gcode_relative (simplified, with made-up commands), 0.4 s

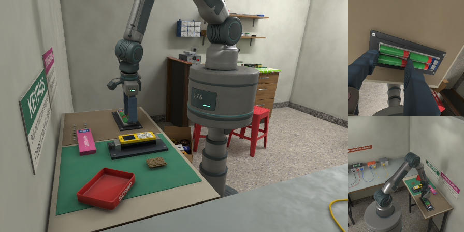R 497 -120 40, -8 -17 -98, -39 -90 19, 63. Base. Camera 1015 619 351, -69 -64 -34, -69 72 3

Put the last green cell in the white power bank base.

G91 G1 X-0.3 Y-0.6 Z-2.0 A0.0 B0.0 C0.0 S72.8
